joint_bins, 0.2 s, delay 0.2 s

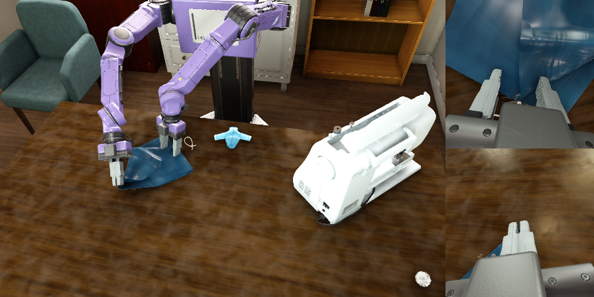R joints 95 16 60 43 -64 -24 19, 827 -145 81, 76 28 -59, 27 -96 -10, 4. L joints 117 -15 31 61 -17 -51 34, 614 -56 24, 25 -12 -96, -40 -92 1, 52. Torso joints 584. Camera 1359 384 923, -64 -21 -74, -24 97 -7

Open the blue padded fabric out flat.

128 128 128 128 128 128 128 15 128 129 128 128 128 128 126 0 128
